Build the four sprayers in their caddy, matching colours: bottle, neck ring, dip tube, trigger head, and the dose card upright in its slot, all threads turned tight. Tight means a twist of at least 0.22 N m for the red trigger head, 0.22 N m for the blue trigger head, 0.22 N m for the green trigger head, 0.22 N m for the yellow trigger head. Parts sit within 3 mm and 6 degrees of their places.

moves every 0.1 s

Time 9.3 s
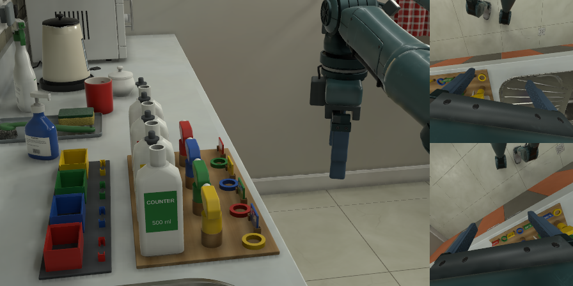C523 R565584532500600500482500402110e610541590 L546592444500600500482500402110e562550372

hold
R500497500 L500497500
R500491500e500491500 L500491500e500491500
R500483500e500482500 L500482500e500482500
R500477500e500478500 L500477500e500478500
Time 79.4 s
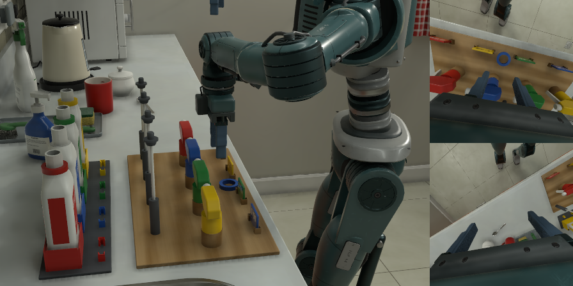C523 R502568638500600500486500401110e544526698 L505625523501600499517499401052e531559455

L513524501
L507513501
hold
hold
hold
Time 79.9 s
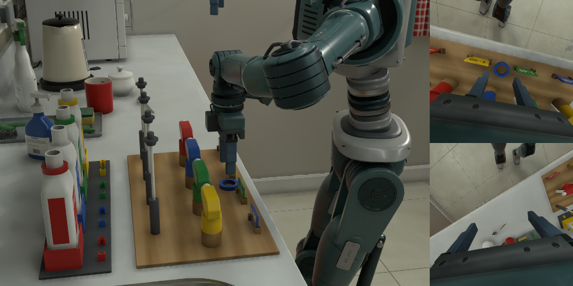C523 R502568638500600500486500401110e544526698 L508632524501600499517499401052e531561455

L499509499501500500500
L499518499e499502501
L499521499
L499521500
L500516500
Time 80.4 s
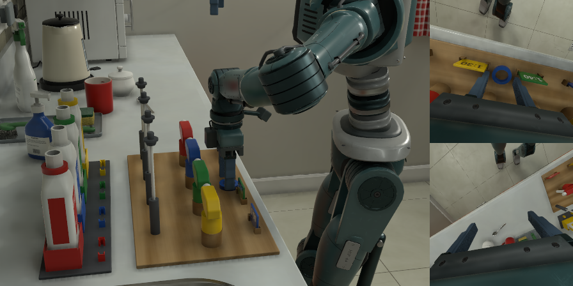C523 R502568638500600500486500401110e544526698 L508641523501600500517500401052e530563456

L500509500
L500504500
hold
hold
L500500500500500500460
L500500500500500500460
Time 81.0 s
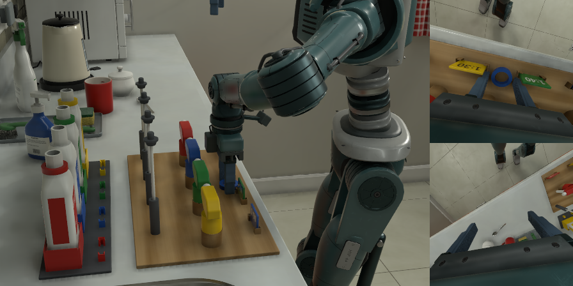C523 R502568638500600500486500401110e544526698 L508643523501600500517500401048e530564456

L500500500500500500460
L500500500500500500490
L500500500500500500490
L500500500500500500490
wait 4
L499485500
L498468499
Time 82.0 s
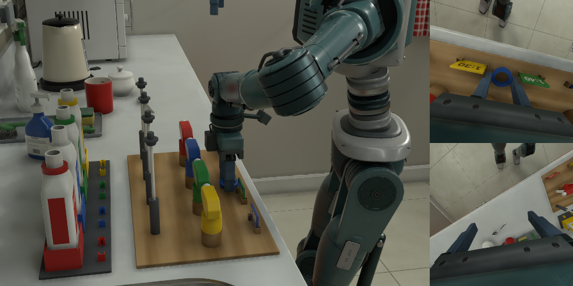C523 R502568638500600500486500401110e544526698 L508640523501600500517500401041e530563456

L493455495
L488447492
L484444489499498502500
L479444487499497505500
L474447485498495507500
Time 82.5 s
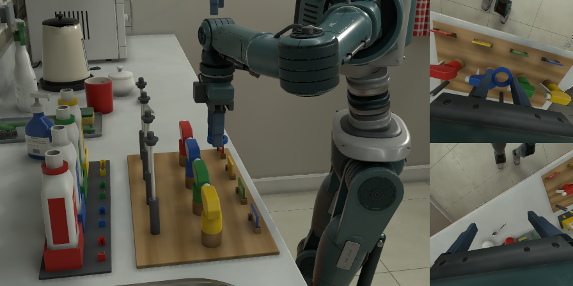C523 R502568638500600500486500401110e544526698 L500612519497600499519500402041e535555452

L467450482498494508500
L460458479497494509500
L454465477497493510500e495491503
L450471476496492510500e491492504
L447475474496492511500e489493506
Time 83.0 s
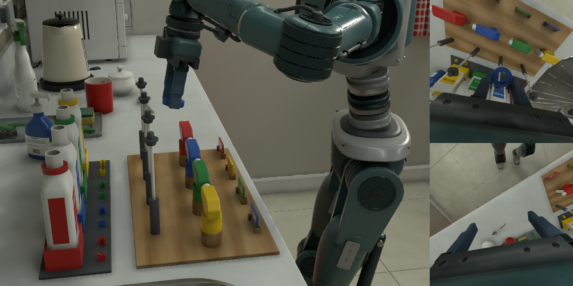C523 R502568638500600500486500401110e544526698 L477590507480598493532499405041e533550453

L445482475496493510500
L443487475496494510500
L442494475496494509500
L442500476496495507500
L446507478497497505500
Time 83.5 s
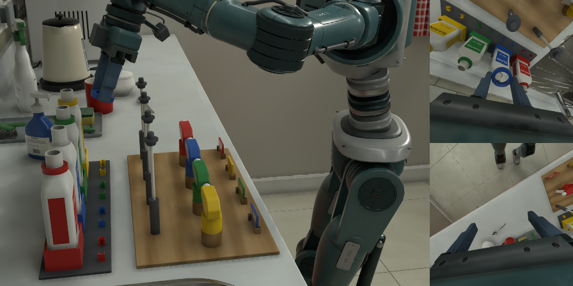C523 R502568638500600500486500401110e544526698 L446584493467593483543499410041e523548459

L453513480
L470517486
L485517493
L494511498
hold
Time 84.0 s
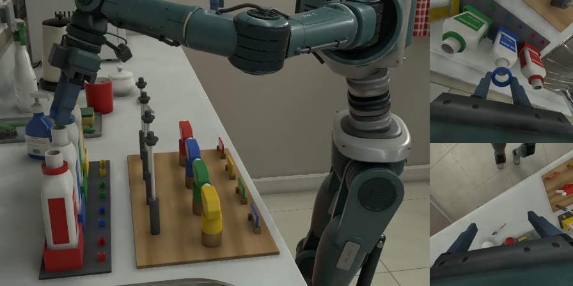C523 R502568638500600500486500401110e544526698 L432591486464592481544498410041e517550464

hold
hold
L500503500
L500506500
L500507500
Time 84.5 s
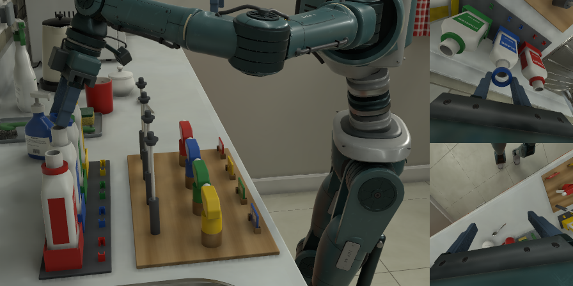C523 R502568638500600500486500401110e544526698 L431593487464591481544498410041e517551464

L500507500
L498505499
L496502498502500498500
L496502498506500489500
L498503499509500481500
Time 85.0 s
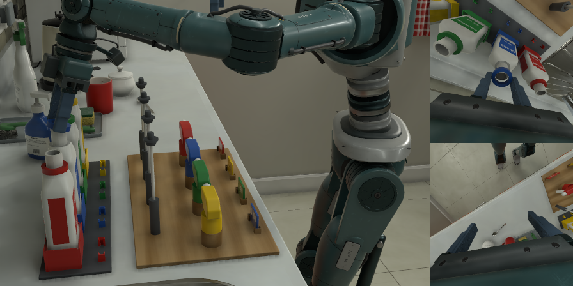C523 R502568638500600500486500401110e544526698 L430595486475596487544499410041e515551466

L499505501510500478500
L501507501510500479500
L501504501506500488500
hold
L501500499
